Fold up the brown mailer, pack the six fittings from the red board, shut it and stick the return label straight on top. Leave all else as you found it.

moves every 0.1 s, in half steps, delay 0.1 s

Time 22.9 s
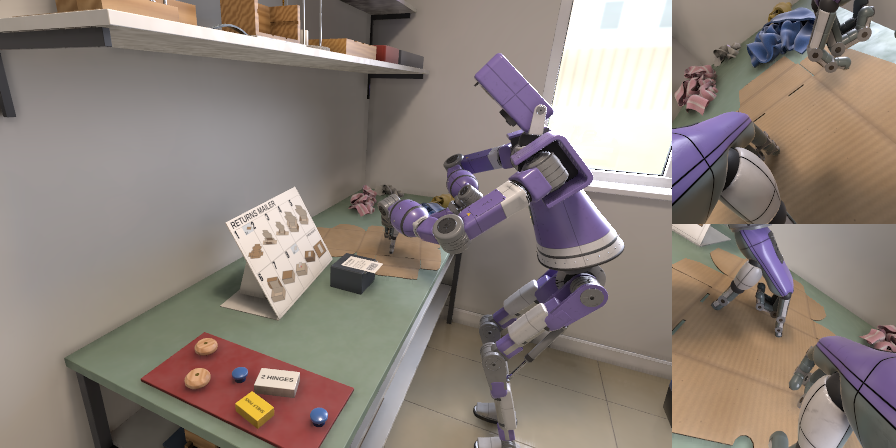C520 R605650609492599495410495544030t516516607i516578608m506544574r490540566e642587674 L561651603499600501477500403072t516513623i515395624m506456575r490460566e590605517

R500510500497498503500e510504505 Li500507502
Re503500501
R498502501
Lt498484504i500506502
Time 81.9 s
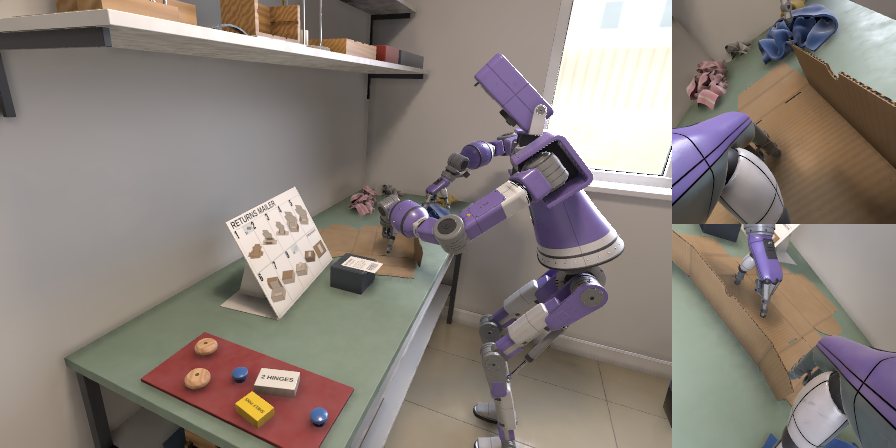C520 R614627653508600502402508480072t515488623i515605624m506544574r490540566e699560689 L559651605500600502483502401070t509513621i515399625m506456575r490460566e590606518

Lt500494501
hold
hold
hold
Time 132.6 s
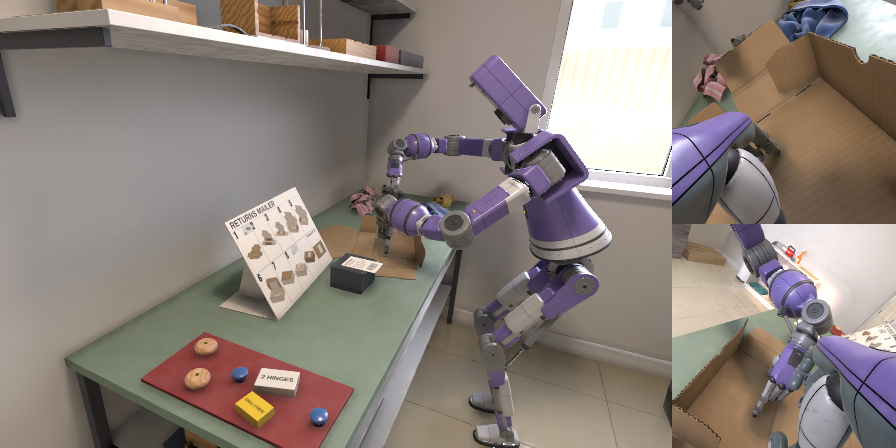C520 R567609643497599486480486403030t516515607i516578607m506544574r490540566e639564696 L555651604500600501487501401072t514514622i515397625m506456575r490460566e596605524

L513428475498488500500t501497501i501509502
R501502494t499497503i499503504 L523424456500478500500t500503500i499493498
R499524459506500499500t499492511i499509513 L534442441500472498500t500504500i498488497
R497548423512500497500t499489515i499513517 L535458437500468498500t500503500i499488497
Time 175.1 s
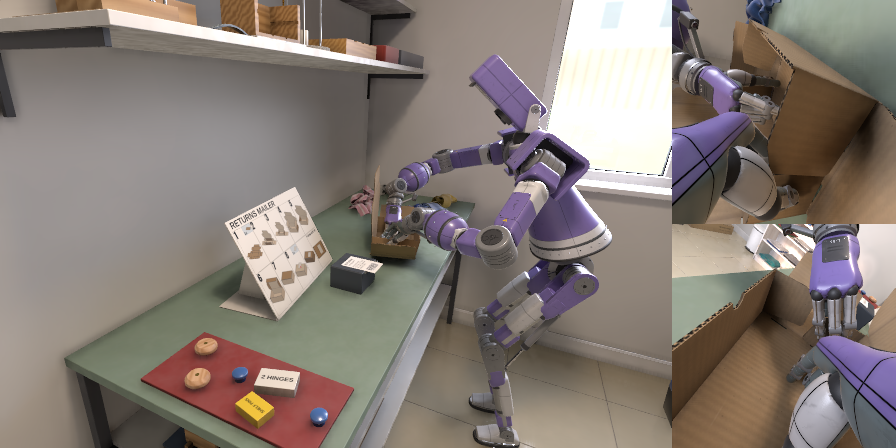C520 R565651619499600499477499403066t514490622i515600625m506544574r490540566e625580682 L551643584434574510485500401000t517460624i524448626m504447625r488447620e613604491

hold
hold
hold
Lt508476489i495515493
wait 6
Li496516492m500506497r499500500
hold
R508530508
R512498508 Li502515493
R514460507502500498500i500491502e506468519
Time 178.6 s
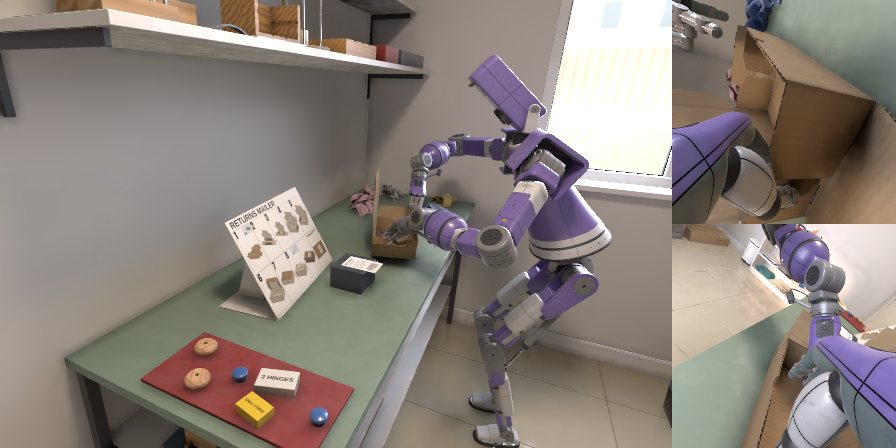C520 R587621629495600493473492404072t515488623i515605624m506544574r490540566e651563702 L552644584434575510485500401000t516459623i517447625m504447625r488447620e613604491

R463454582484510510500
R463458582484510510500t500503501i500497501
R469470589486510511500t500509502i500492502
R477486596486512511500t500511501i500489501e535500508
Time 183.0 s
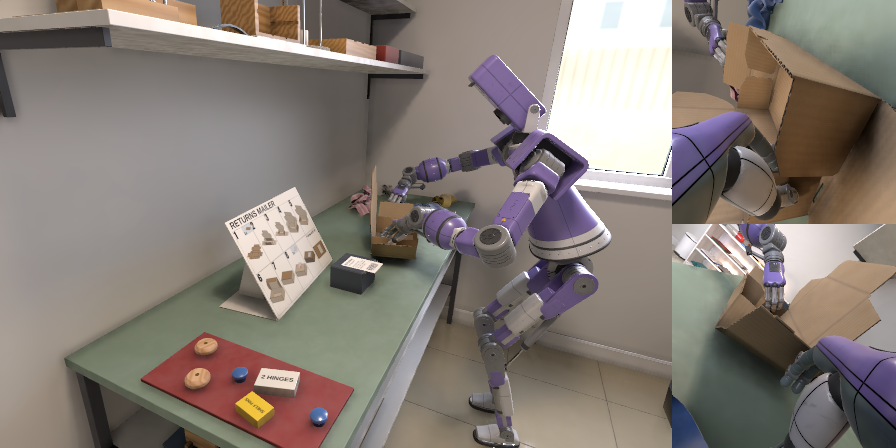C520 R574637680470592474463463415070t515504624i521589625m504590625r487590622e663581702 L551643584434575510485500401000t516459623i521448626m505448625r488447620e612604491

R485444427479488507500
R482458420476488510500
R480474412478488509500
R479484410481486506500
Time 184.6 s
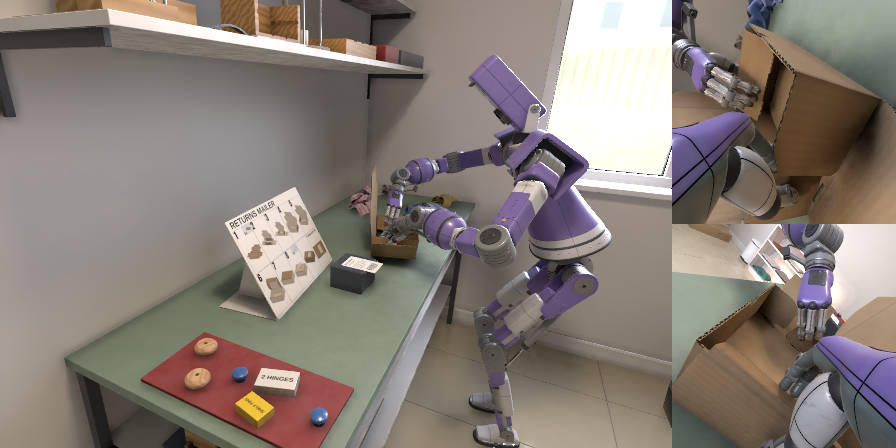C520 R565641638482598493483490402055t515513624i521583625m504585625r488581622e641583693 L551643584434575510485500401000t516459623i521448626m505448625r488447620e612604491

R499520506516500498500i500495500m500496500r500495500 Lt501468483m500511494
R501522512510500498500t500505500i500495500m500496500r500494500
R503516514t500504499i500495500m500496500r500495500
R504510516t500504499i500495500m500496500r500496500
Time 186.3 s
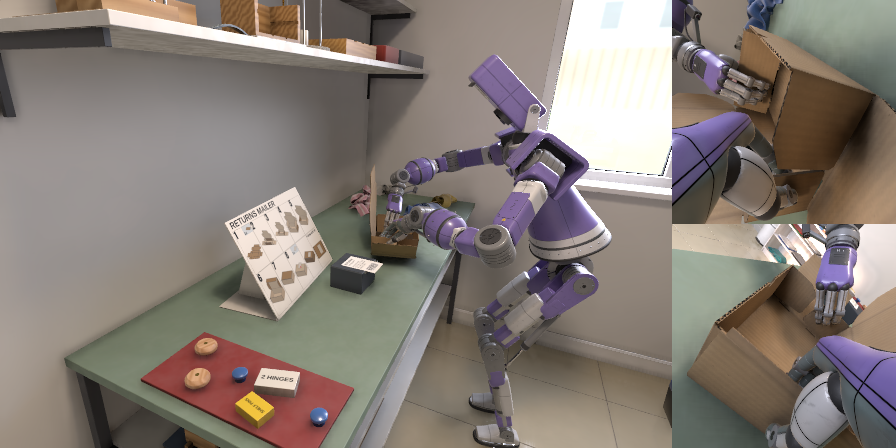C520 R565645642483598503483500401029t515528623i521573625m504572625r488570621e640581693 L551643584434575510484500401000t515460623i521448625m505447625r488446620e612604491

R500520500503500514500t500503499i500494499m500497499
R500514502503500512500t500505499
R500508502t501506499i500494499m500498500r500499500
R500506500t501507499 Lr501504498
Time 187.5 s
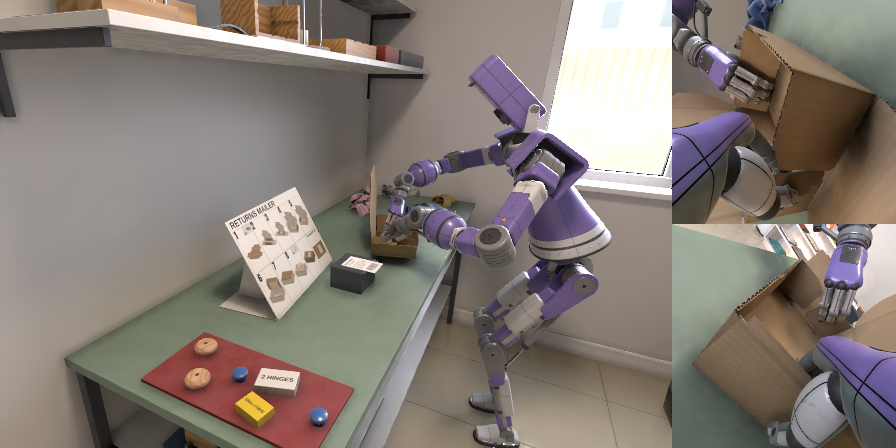C520 R565648642473596505483500401021t515531623i521568625m504567625r488567621e643582695 L551643584434575510485500401000t515460623i521448625m505447625r488447620e612603491

R500504498t502517494i499487496m500495498r500498500
R500508498t502518494r500498500
Rt503519494i500486497m500494499r500498500
Rt503519494i500487497r500498499
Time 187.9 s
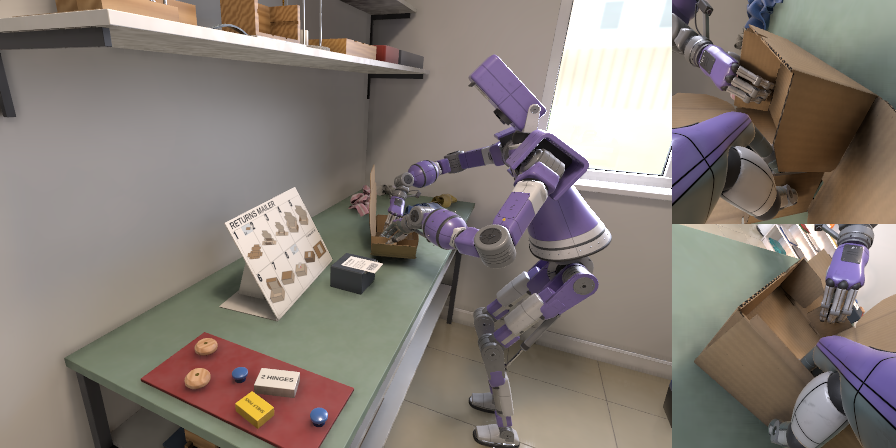C520 R565648642473596505483500401017t515533622i521566625m504566624r488565621e643583694 L551643584434575510485500401000t515460623i521448625m505448625r488447620e612603491

R500504498t503520493i500486496m501494499r500497499
Rt503521492i499485495m501493498
Rt503522492i499484495
R500502498t504523491i499484495m500493497
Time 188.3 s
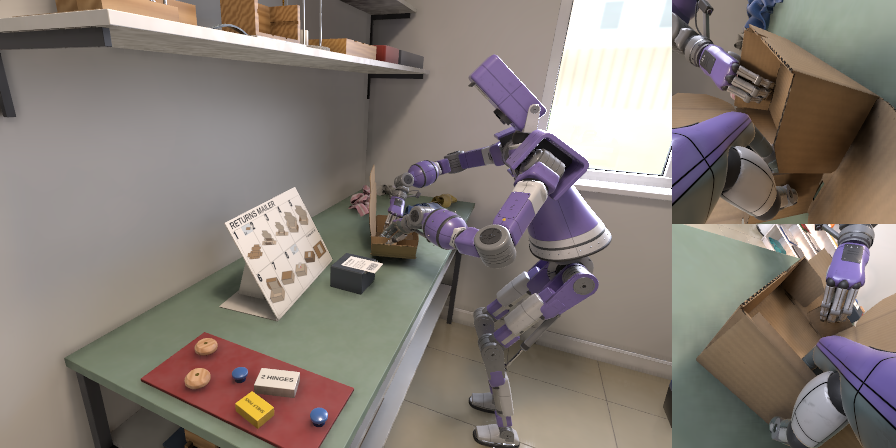C520 R565648642473596505483500401012t515536622i521563625m504564625r488563621e643583694 L551643584434575510485500401000t516460623i521448625m505448625r488447619e612604491

R500500498
R500494498t504523490i499483494m500492497r500498500
R500492498t504522490i499482493m500491497r500497500
Rt504522490i499482493m500491497r500496499
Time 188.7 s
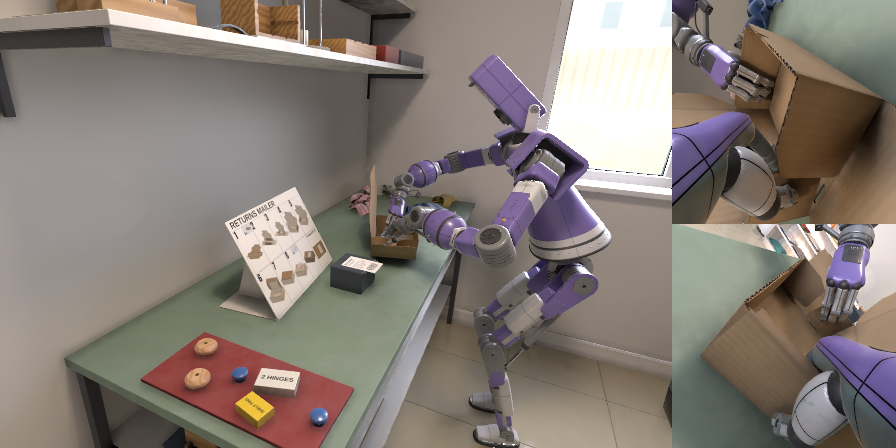C520 R565648642473596505483500401005t515541621i521561625m504561624r487562621e643582695 L551643584434575510485500401000t516460623i521448626m505448625r488449619e612604491

R498496498t505523490i499482493m500491497r501496499 Li497524488r500501500
Rt505524489i499482493r501496499
R498500498t505525487i500481492m501491496
R498506498t505526487i500480492m501490496r500496499
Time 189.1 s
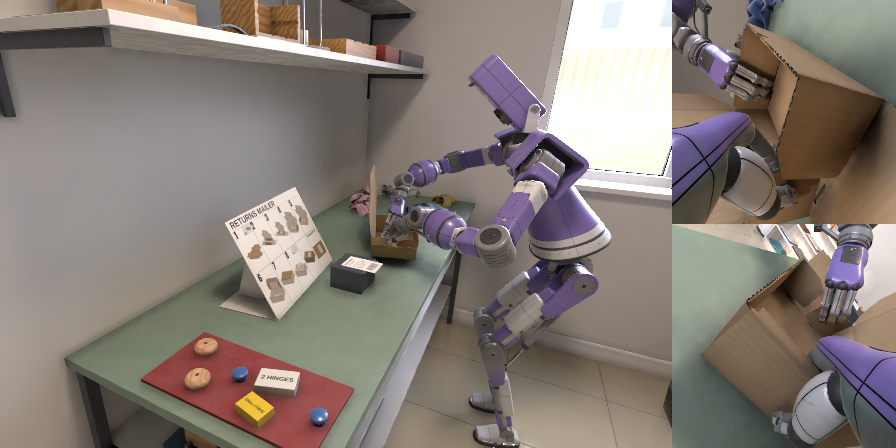C520 R565648642473596505484500401004t515541621i521560625m504560625r488561621e643582695 L551642584434575510485500401000t516460623i522448626m505448625r488449619e612604491

R500508498t505527486i499479491
R500504498t505528485m500490495r500495499
hold
hold
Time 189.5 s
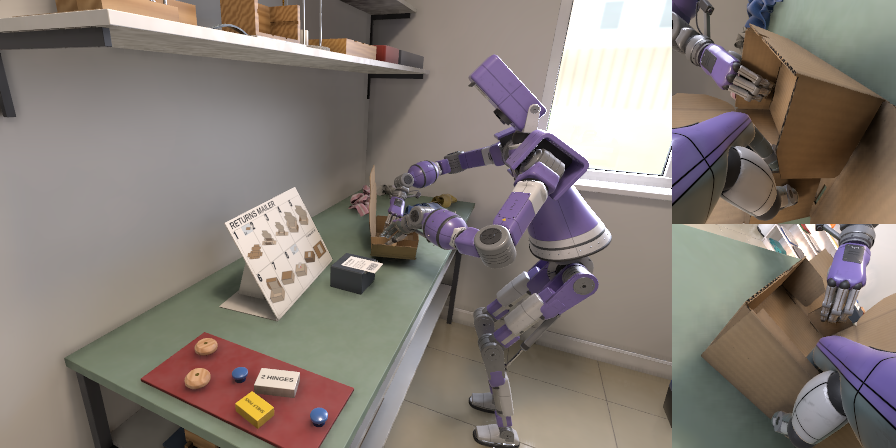C520 R565649642473596505484500401003t515541622i517559625m504559625r488560621e643583694 L551643584434575510485500401000t516460624i522448626m505448625r488448619e612604491

R500504500491502512500
R502506502479502523500t506529484r500495498
R505508503476502528500
R503510503478504528500
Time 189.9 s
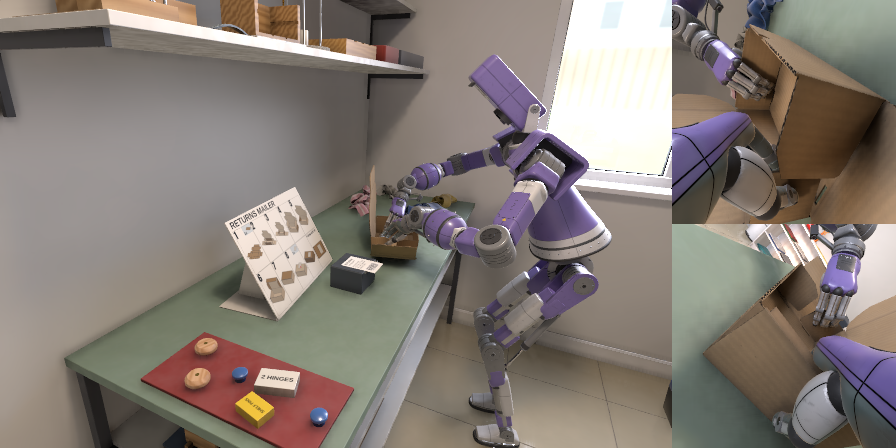C520 R565649642461592494484487402003t514541621i517558624m504560625r487561622e650587696 L551643584434575510485500401000t516460624i522448626m505449625r488449619e612603491

R502510502485506526500r501492497e538522506
R500512500493506524500e530516503
R500516498498504525500
R502520498500504525500
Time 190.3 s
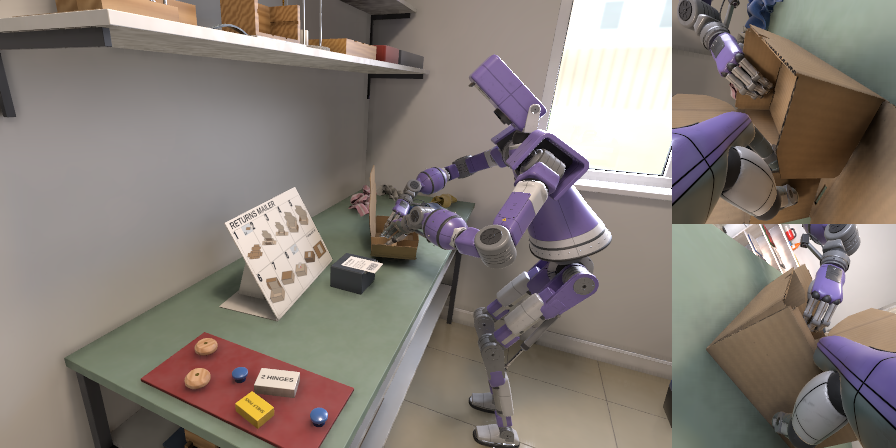C520 R565649642448585489483477404004t515540622i517557624m504559625r487562622e656589697 L551642584434575510485500401000t516460624i522448626m505448625r488449619e612603491

R502522500501502520500t505531483r501493497
R502522500
hold
hold
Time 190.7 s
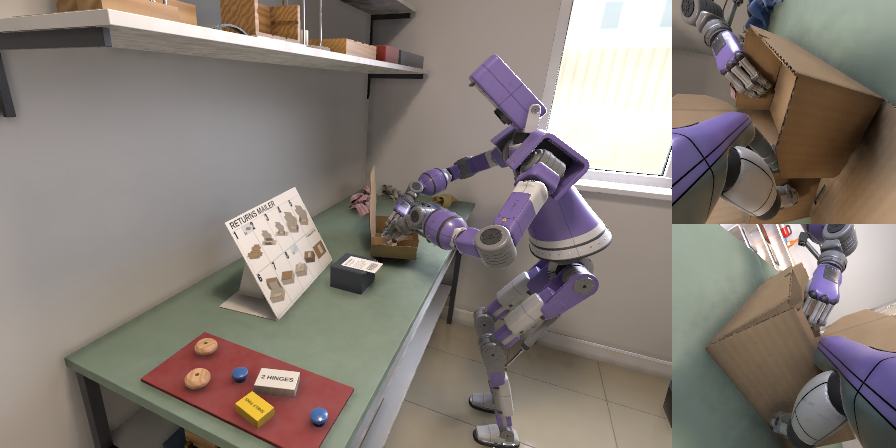C520 R565648642446584489482476405004t516540622i517557624m504560625r488562622e657589697 L551643583434575510485500401000t516460624i522448626m505448625r488448619e612604491

R502522498502500518500t502517493i502490496m500495498r500496499
R503522495503500522500t500499500i500499500m500499500r500499500
Ri499501500m500501500r500501500
Rt499499500i499502500m500502500r500502500
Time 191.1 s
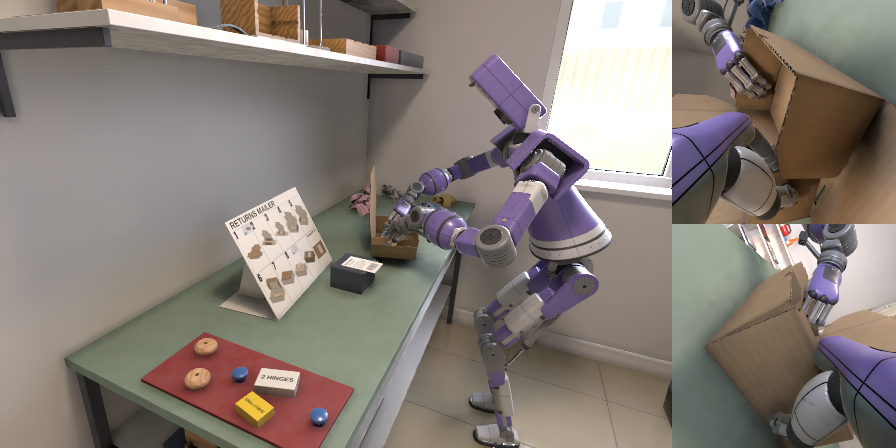C520 R564648642443582490482476405007t516537622i517558625m504561625r488563623e658590697 L551643584434575510485500401000t516460624i522448626m505449625r488449619e612604491

R505524497t499499500i499502500m500502500r500502500
Rt499495502i503502501m500497500r500497499
Ri504502501m500496500r500497499
Rm500495500
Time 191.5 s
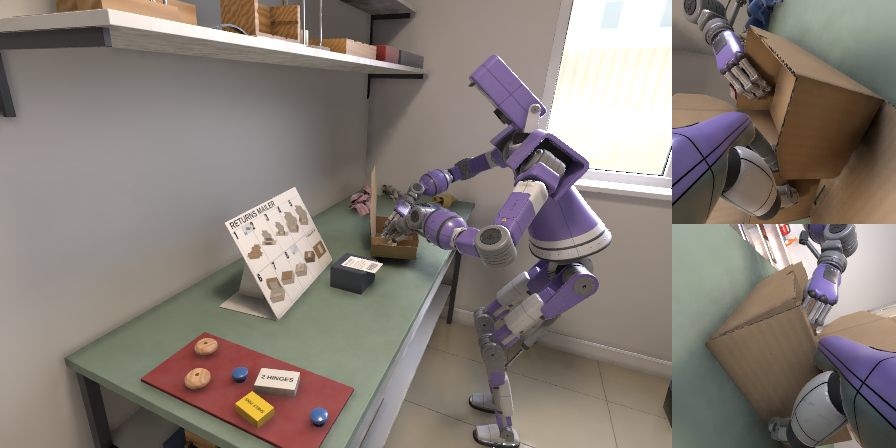C520 R564648642441580490482475405013t515533624i519561625m504560625r488563622e658591697 L551643584434575510485500401000t516460623i522448626m505449625r488449619e612604491

Rt500505499i502497499m500499499r500498499
Rt502521493i500488496m500495497r500496499
Rt504534484i499481492m500491495r500494498
Rt505535482i499482492m500489495
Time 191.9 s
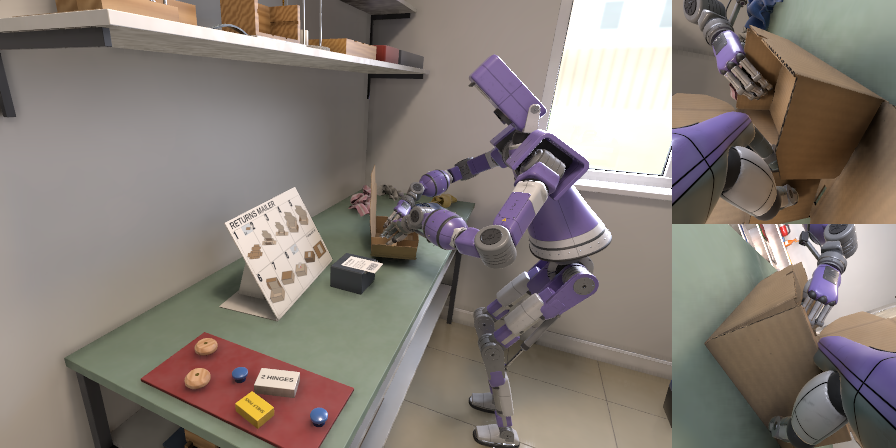C520 R564648642441580490482475405005t515537623i520556624m504559625r487562622e658591697 L551643584434575510485500401000t516460624i522448626m505449625r488449619e612604491

Rt505534482i499482492r501494498
Rm501489495
R508522498506498509500
R508524498519498504500
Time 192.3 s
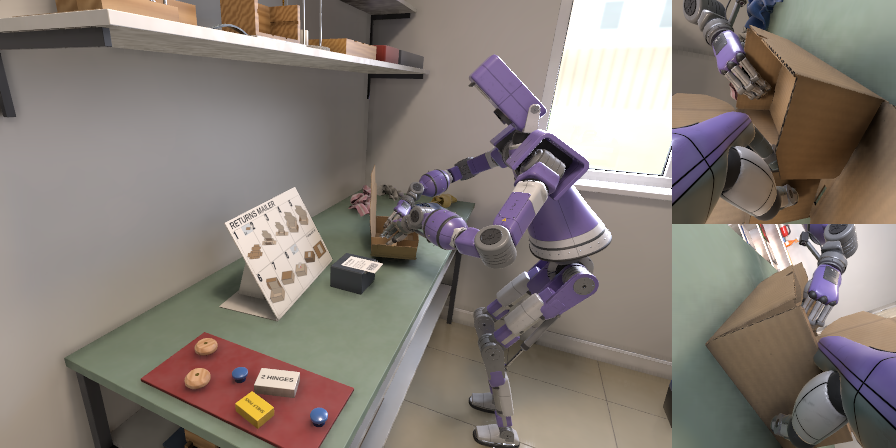C520 R564648642442581490483476405004t514538623i516556624m504558625r488562622e658591697 L551643584434575510485500401000t516460623i522448626m505449625r488449619e612604491

R508524498531498501500 Lt501468484i496524487
R508526498535498502500
R508526498534500505500 Lt501475489i497519491m500508496
R506524501520500506500e492490500 Lt500491497i499506498m500503499
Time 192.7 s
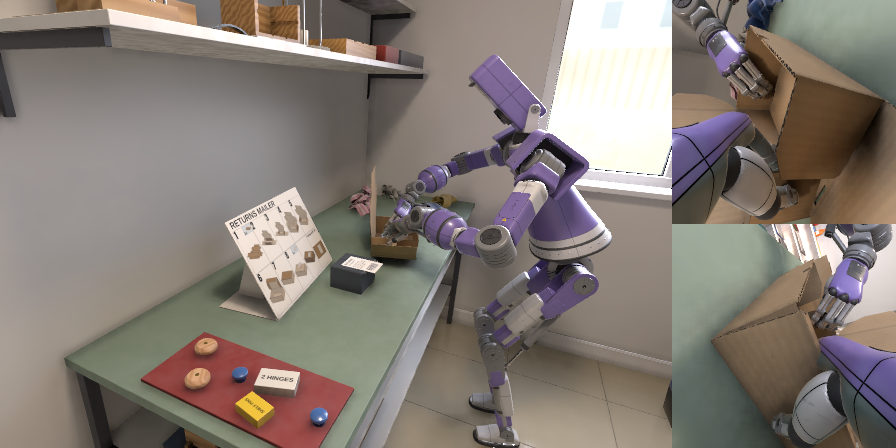C520 R564649641444582506484496401003t513538623i516556624m504558624r488559621e652583698 L551643584434575510485500401000t516460624i522448626m505449625r488449619e612604491

R507524503e498498500 Lt500500499i500499500m500499500r500499500
Lt500501500i500498500m500498500r500498500
R507524505504500501500 Lt500501500i500498500m500498500r500497500
Lt500501500i500498500m500497500r500497500
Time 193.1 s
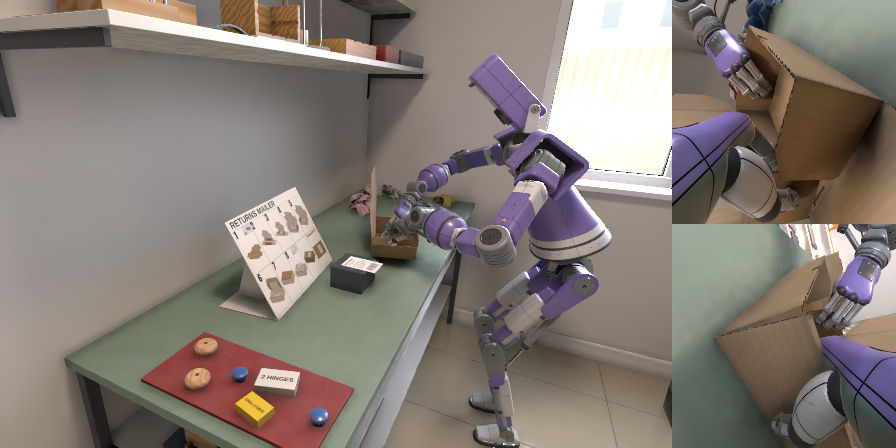C520 R564649641443582508484499401003t513538623i516556624m504557624r488558621e652582699 L551643584434575510485499401002t516463624i522445626m505447625r488447619e612604491

Lt500505500i500493500m500494500r500494501
Lt500512500i500488500m500489500r500489501
Lt499515500i499486499m500486500r499484502
Lt499510500r499488501
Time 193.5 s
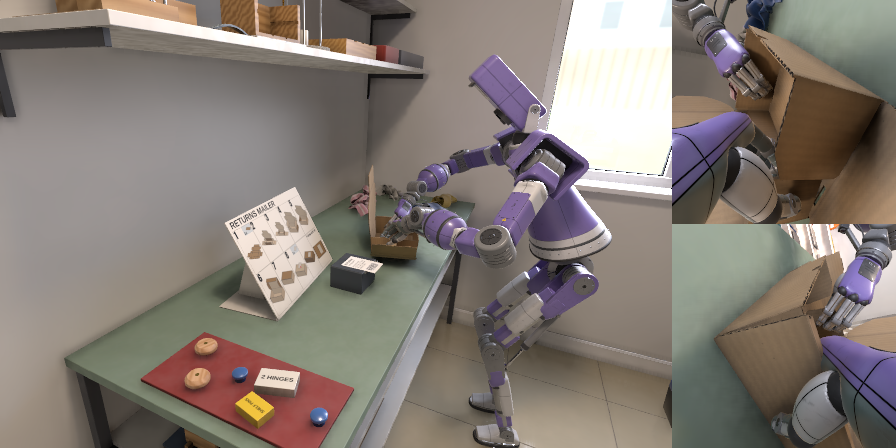C520 R564649641443581508484499401003t513538623i516556624m504557624r488558621e652582699 L551643584434575510485499401022t516473624i522435626m505436625r488436621e612604491

hold
Lm499498500
L502494500t500501500i500498500m499497500r500498500
L516458498t500507500i500493500m500492500r500493500
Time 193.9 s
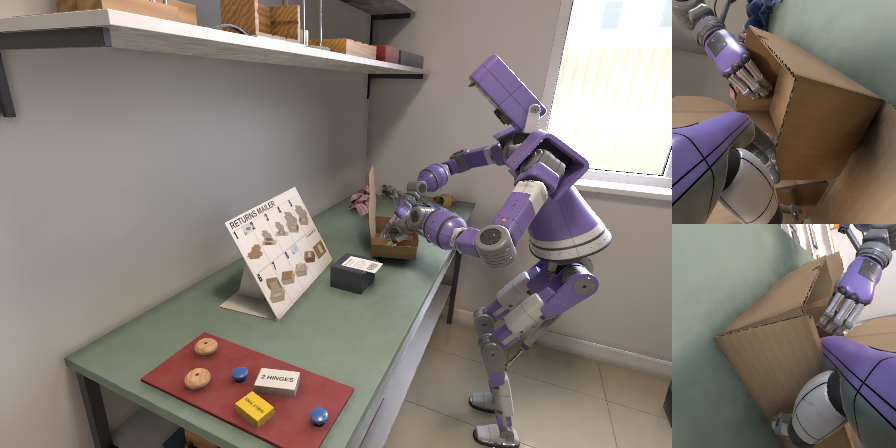C520 R564649641443581508484499401003t513538623i516556624m504557624r488558621e652582699 L551643584434575510485499401032t515477624i521430625m504430625r487429621e612604491

L527420494502500498500t500508500i500491500m500491500r500491500
L529404483502498491500
L520406473505498485500
L505422460511496475500
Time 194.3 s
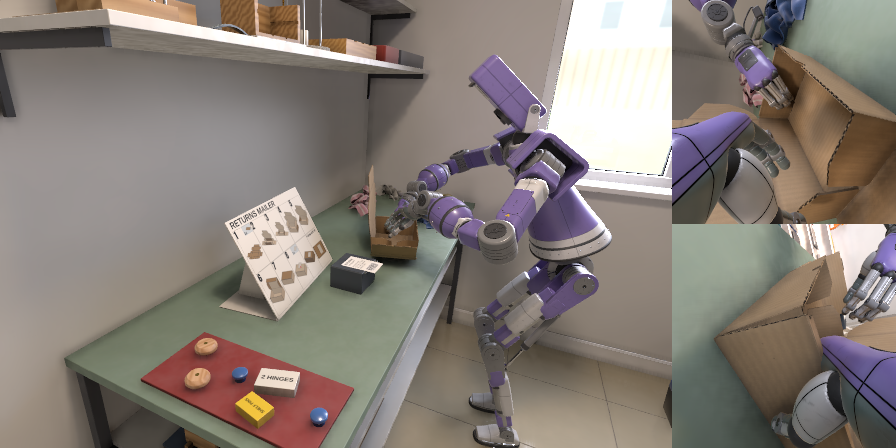C520 R564649641443581508484499401003t513538623i516556624m504557624r488558621e652582699 L557624580438578511486502401049t515485624i521421625m504421625r487420621e611595485

L489444451513494468500
L482458447514494464500
L477464446514494464500
L477468446515492466500
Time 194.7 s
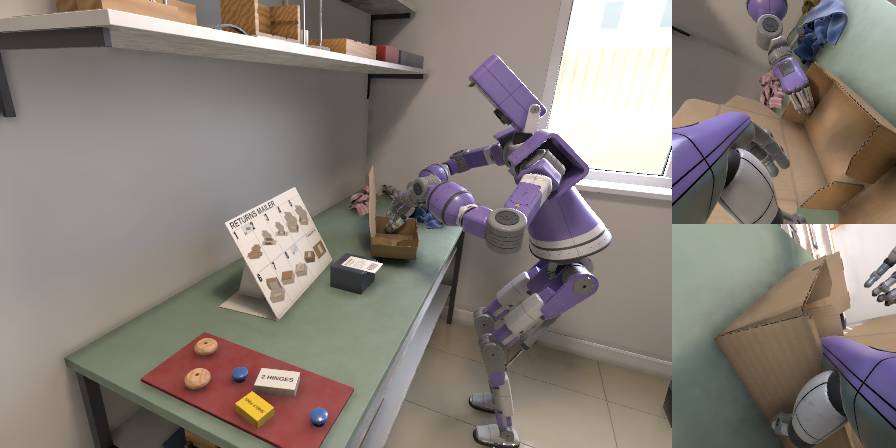C520 R564649641443581509484499401003t513538623i516556624m504557624r488558621e652582699 L555614569458589517492515401050t515485624i521420625m504421625r487420621e612586478

L479470445513490468500t500503500i500498500m500497500r500498501
L485482444514482472500t500509500i500492500m500492500r500492501
L490496447514476480500t500510500i500491500m500490500r500491500
L495512450514468489500i500493500m500493500
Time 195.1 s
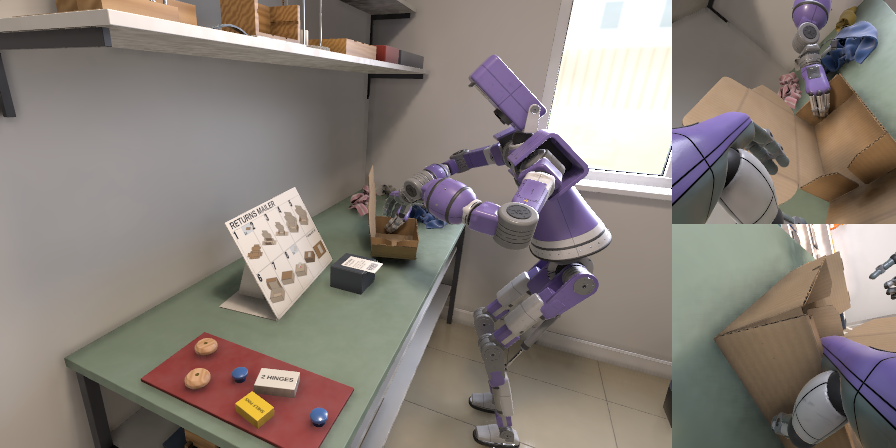C520 R564649641443581509484499401003t513538623i516556624m504557624r488558621e652582699 L553610558474594523508526404063t515492624i521414625m504414625r487413622e617581473

L498522457511464495500
L501528461508464498500
L502530465506464501500
L502530465507464503500
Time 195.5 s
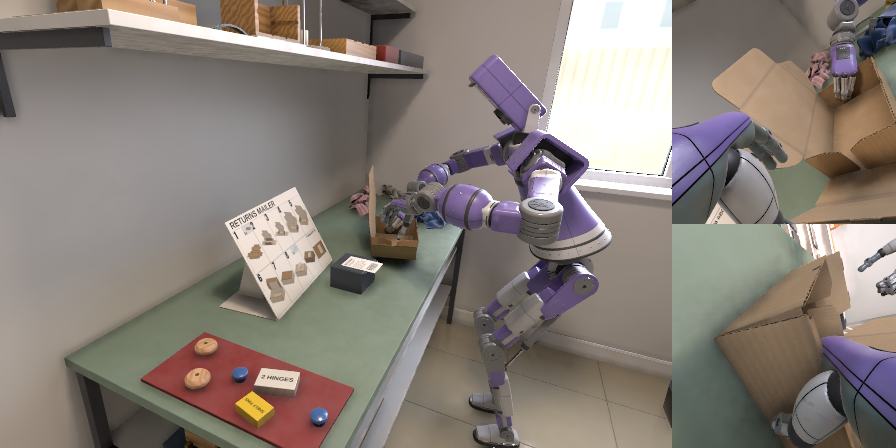C520 R564649641443581509484499401003t513538623i516556624m504557624r488558621e652582699 L552615549469593522534532412070t515495624i521411625m504411625r487410621e627574465

L505530466507464503500
L505528468507466503500
L504524472507470503500
L502524473507472503500
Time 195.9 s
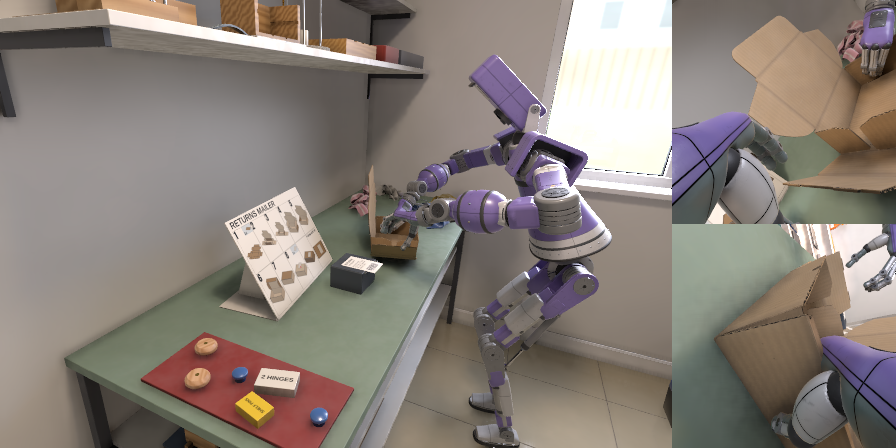C520 R564649641443581509484499401003t513538623i516556624m504557624r488558621e652582699 L553621542463591518554537424070t515496624i521411625m504411625r487410621e632566462

L502526475504472501500
L502524475504472501500
L502524473507468503500
L502524471507466503500
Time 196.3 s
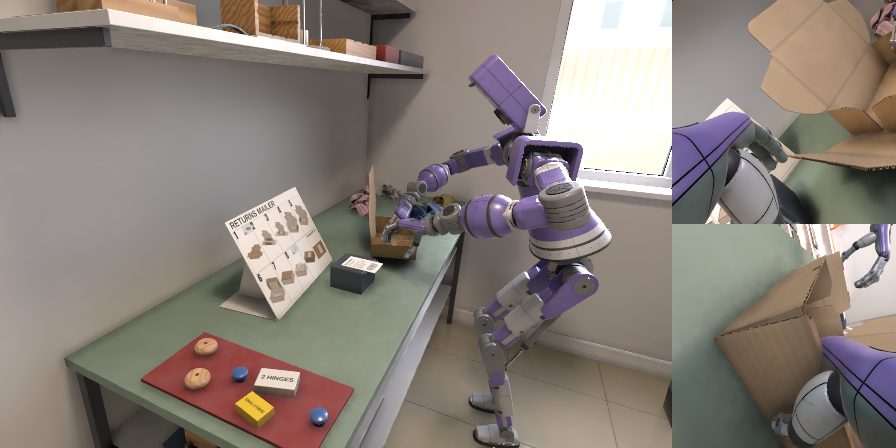C520 R564649641443581509484499401003t513538623i516556624m504557624r488558621e652582699 L554626535458590513568541439070t515496624i521411625m504411625r487410621e635564461

L500516482505476503500
L498506492
hold
hold
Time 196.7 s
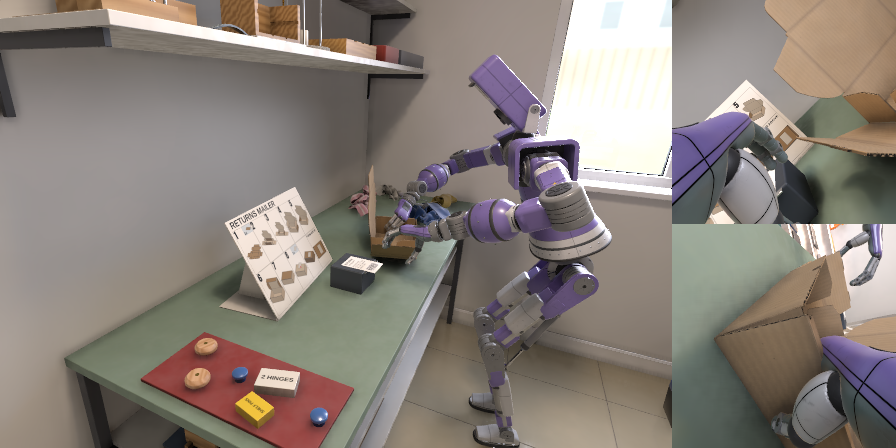C520 R564649641443581509484499401003t513538623i516556624m504557624r488558621e652582699 L554628533456589511574543448070t515496624i521411625m504411625r487410621e635564461

hold
hold
L500500500
L502498500
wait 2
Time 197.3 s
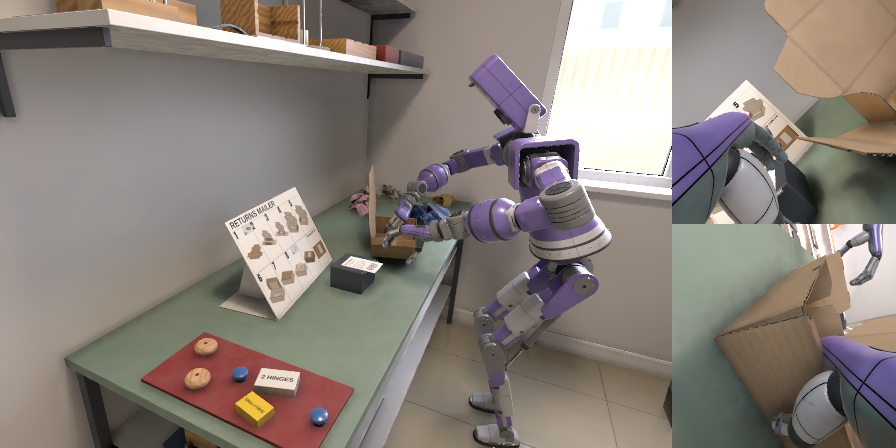C520 R564649641443581509484499401003t513538623i516556624m504557624r488558621e652582699 L554628533456589511574543448070t515496624i521411625m504411625r487410621e635563461

hold
hold
L498500502
hold
Le507514496
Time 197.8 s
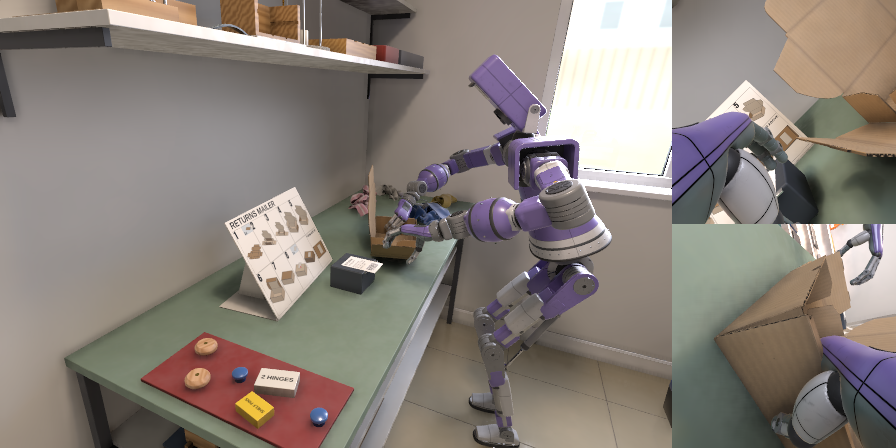C520 R564649641443581509484499401003t513538623i516556624m504557624r488558621e652582699 L555628533456589511574543448070t515496624i521411625m504411625r487410621e635563461

hold
Le512522499
L498500498500502500500e514522499
L501508496500514500500e506500499
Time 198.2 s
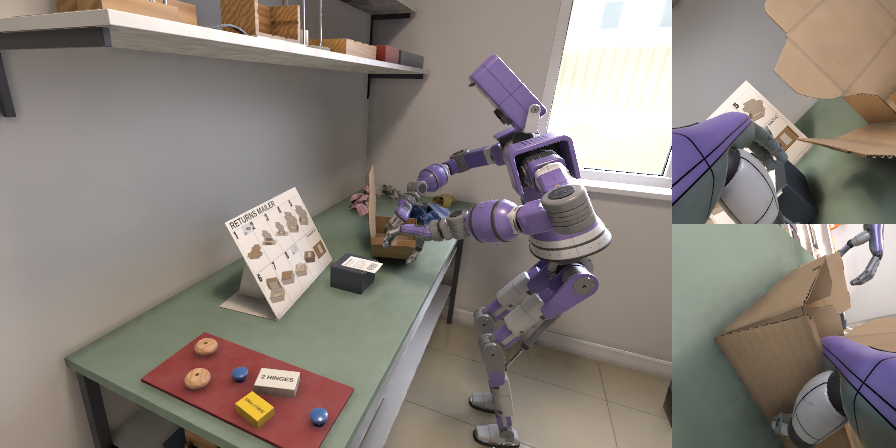C520 R564649641442581509484499401003t513538623i516556624m504557624r488558621e652582699 L555628533456589511573543447070t515496624i521411625m504411625r487410621e637567460

L503512493502526500500e503484495
L503514493502532500500
L505516493500534500500
L503514493500534502500
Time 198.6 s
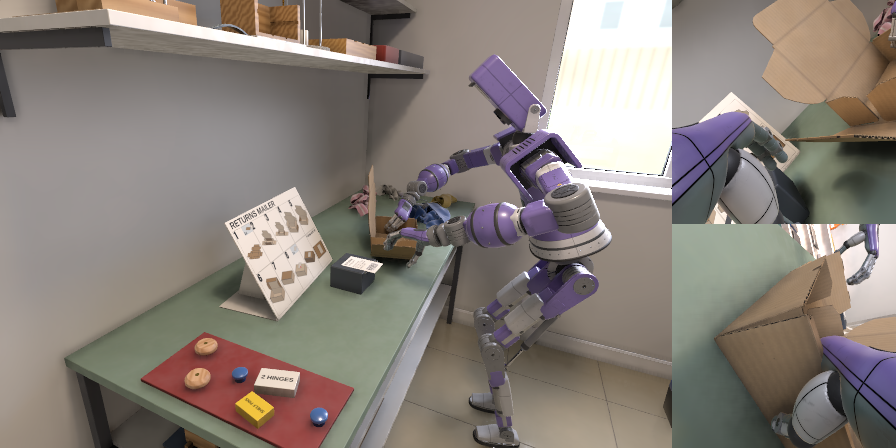C520 R564649641442581509484499401003t513538623i516556624m504557624r488558621e652582699 L555630532459589520562543435070t515496624i521411625m504411625r487410621e638565460

L503514493500532500500
L501512494502528500500
L501510494502524500500
L501510496500522500500
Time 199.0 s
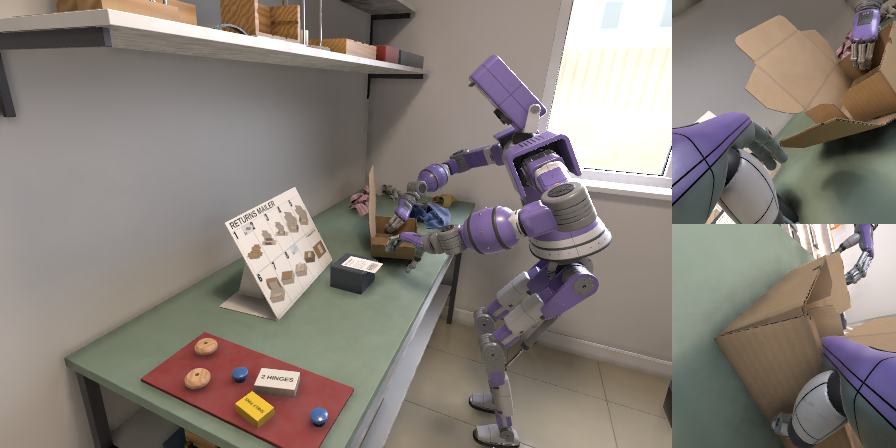C520 R564649641443581509484499401003t513538623i516556624m504557624r488558621e652582699 L556633531464588530544545422070t515496624i521411625m504411625r487410621e636566461

L503514495500524500500
L502516498500530500500
L502520502502532500500
L504526507504530499500
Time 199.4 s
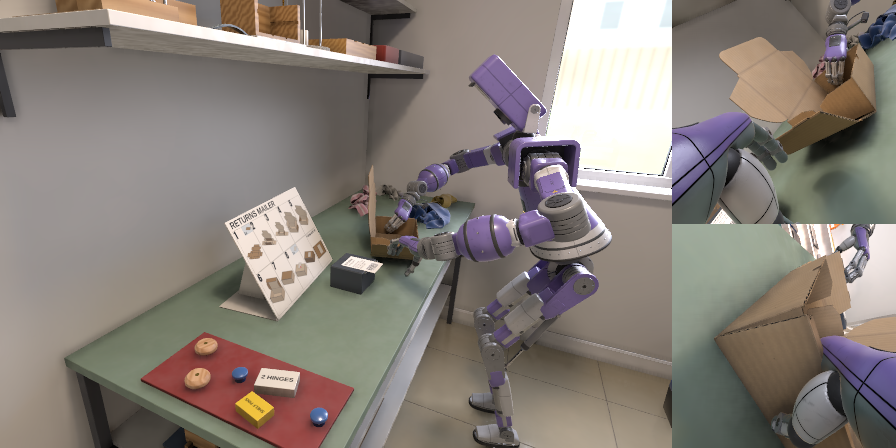C520 R564649641443581509484499401003t513538623i516556624m504557624r488558621e652582699 L557636530471588537526545415070t515496624i521411625m504411625r487410621e635574462

L507538523508524500500
L508542543511514502500
L498510556507510503500
L487470560502512502500
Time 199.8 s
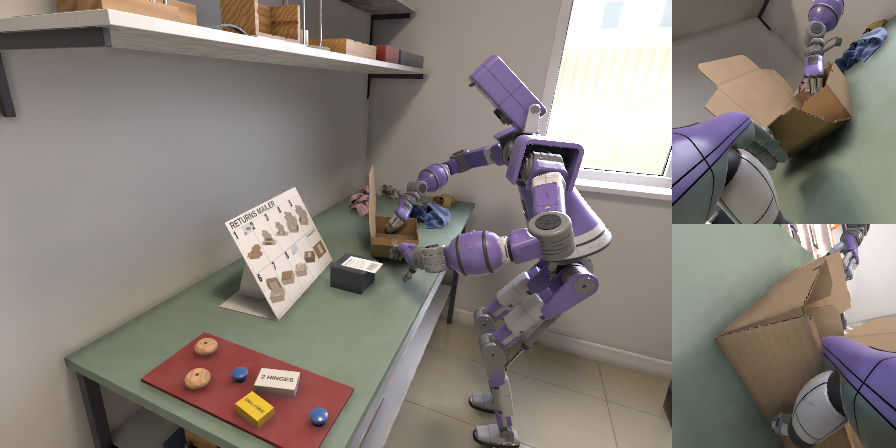C520 R564649641443581509484499401003t513538623i516556624m504557624r488558621e652582699 L559643537476585546515550415070t515496624i521411625m504411625r487410621e634585466

L480446564502514502500
L480448566506514499500
L481454568508514500500
L482462572513514501500
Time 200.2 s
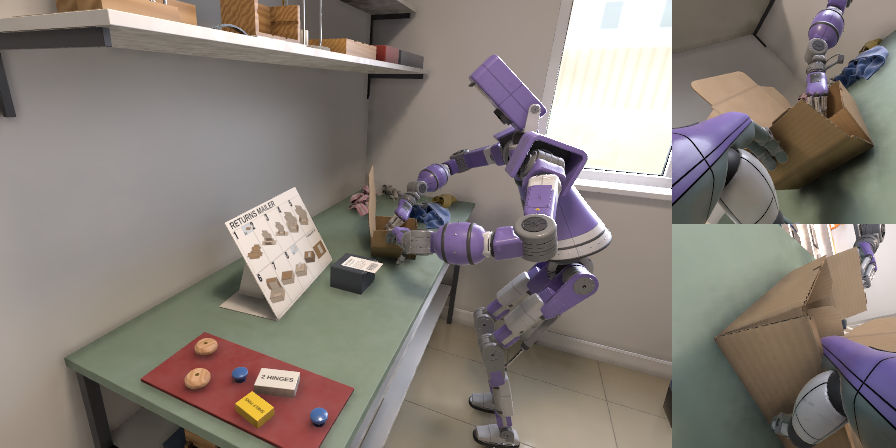C520 R564649641443581509484499401003t513538623i516556624m504557624r488558621e652582699 L555631553480583552505553416069t515496624i521411625m504411625r487410621e625590472

L489474578510514500500
L499484584506514499500
L506492587500514500500
L507500585496516501500i500498500
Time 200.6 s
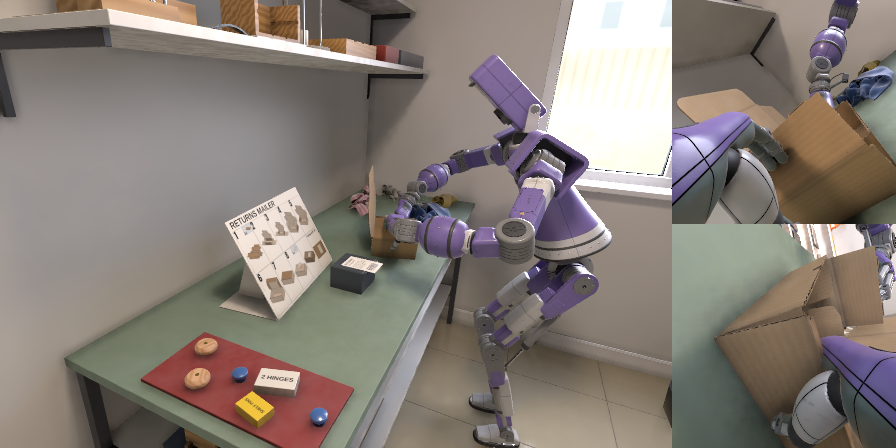C520 R564649641443581509484499401003t513538623i516556624m504557624r488558621e652582699 L555627570487581557496557418069t515496624i521412625m504411625r487410621e616595481

L505512575488516503500
L503524567480516503500
L503536549470512503500
L503544532464506506500t500496500i500502500m500502500r500503500
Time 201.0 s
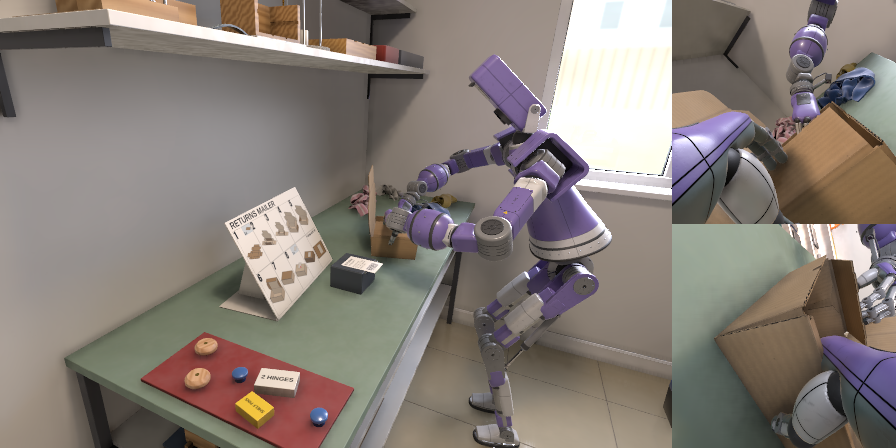C520 R564649641443581509484499401003t513538623i516556624m504557624r488558621e652582699 L556632583491588547486545412070t515496624i521410625m504411625r487410621e606596490

L503542520461500507500t500494500i500506500m500505500r500505500
L502534516463500507500t500492500i500508500m500507500r500507500
L500524510466500506500i500500501m500510500
L498518502470498505500t500495500i500498500m500505500r500505500
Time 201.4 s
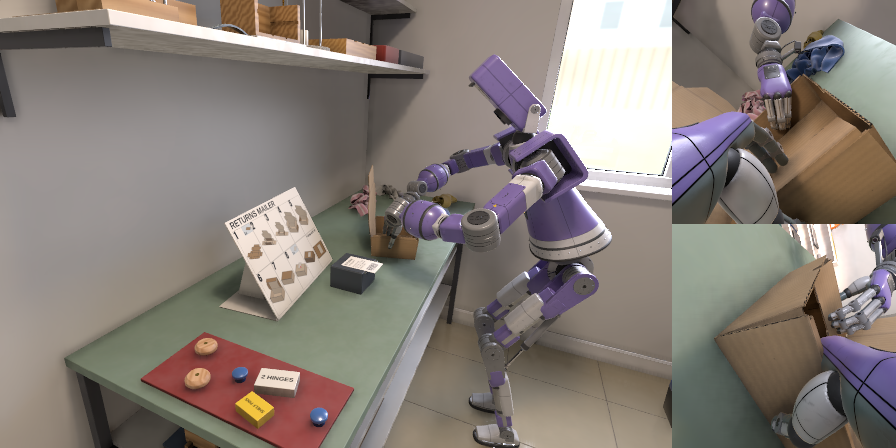C520 R564649641443581509484499401003t513538623i516556624m504557624r488558621e651582699 L556639586487597522484520403057t515488624i521416625m504418625r487417621e600592495

L498514500475500506500t500496500i500497500m500499500r500505500
L498514498477500505500t500494500m500498500r500507500
L497518497480500503500i500501500m500501500r500502500
L498522492486500501500t501495500i500505500m500504500
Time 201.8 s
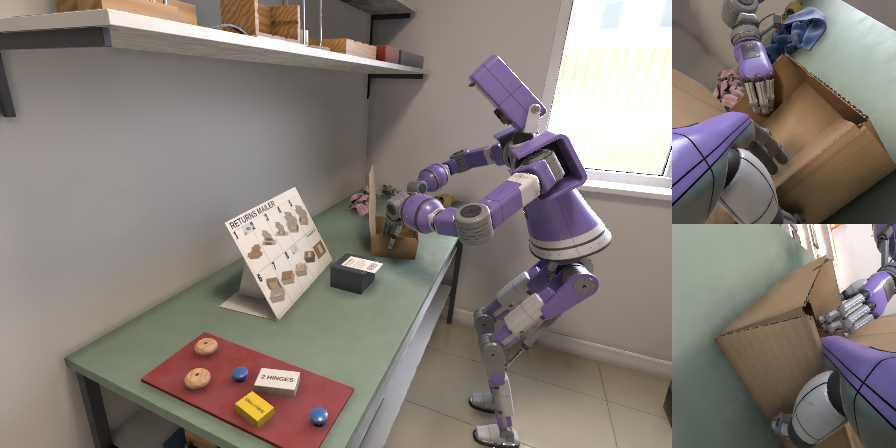C520 R564649641443581509484499401003t513538623i516556624m504557624r488558621e651582699 L556642585484598507484504401054t515484624i521413625m504417625r487423621e597590497

L497520488
L497514486498500500500
L497506486t500496500i500504500m500505500r500503500
R498500500500500500500 L499498504i500504500
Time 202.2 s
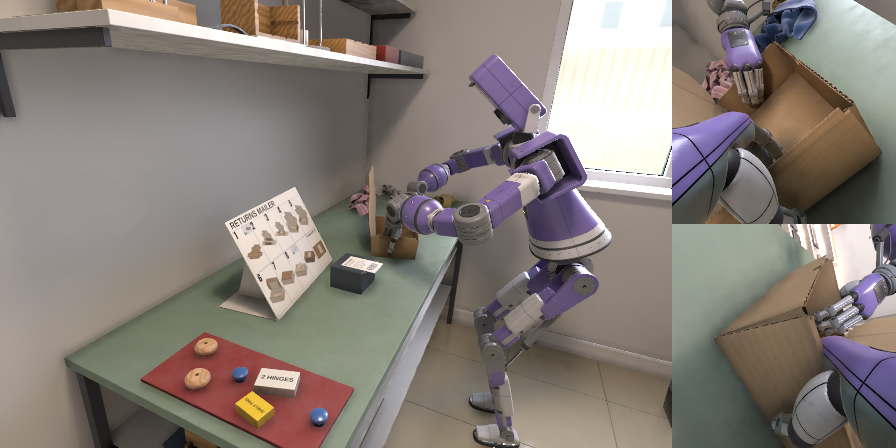C520 R564649641443581509484499401003t513538623i516556624m504557624r488558621e652582699 L556645582483599502484500401046t516480624i521417625m504419625r487422621e597590497

L500498508t500496500i500504500m500506500r500503500
Lt500496499i500504500m500506499r500503500
R500502502 Lt500496499i500504499r500504500
Lt500496499i500504499m500505499
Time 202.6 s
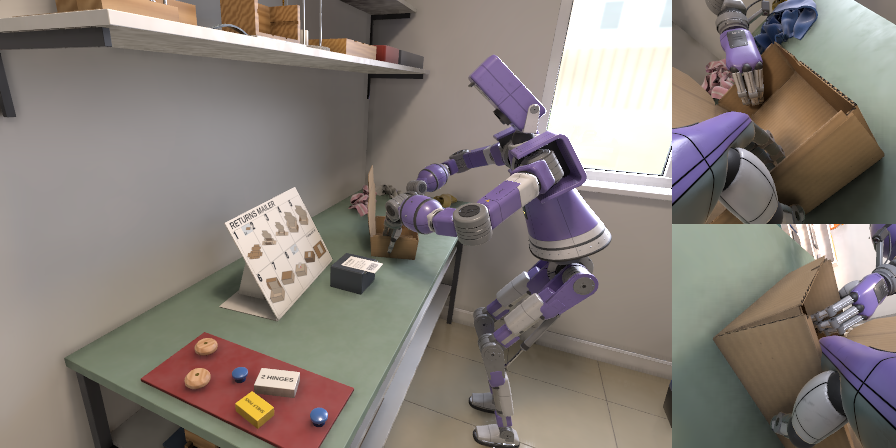C520 R564649641443582509484499401003t514538623i516556624m505557624r488558621e651582699 L556645583483599502484500401038t516476624i521422625m504424625r487427621e597590498

Lt500496500i500504500
Lt500495499m500505499r500502500
L499502494t500493499i500504500
L499504486t501491498i500505499m501505499r500502500
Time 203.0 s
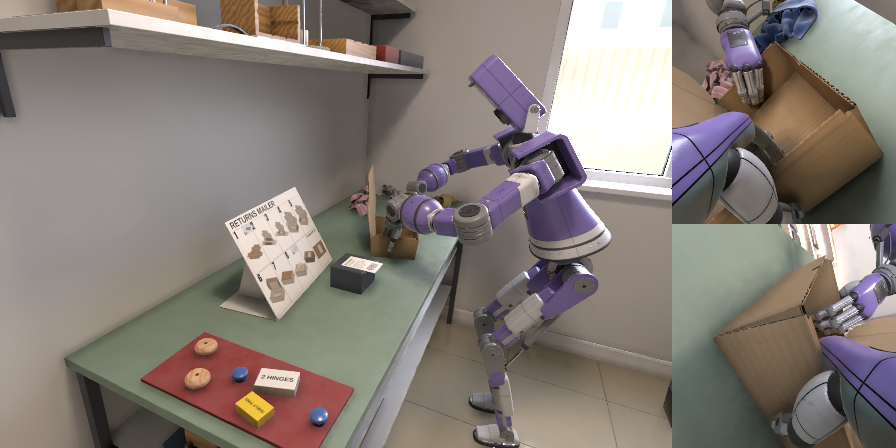C520 R564649641443582509484499401003t514538623i516556624m505557624r488558621e651582699 L555645583483599502484500401032t515473623i521425625m504427625r487429621e597590498

L499510486501500506500t501491498i500506499m501506499r500502500
L499520494503500514500i500507499m500507499
L500522498504500516500t500494499i500507499m500508499r500503499
L500518498503500512500t500492498i500507499m500507499
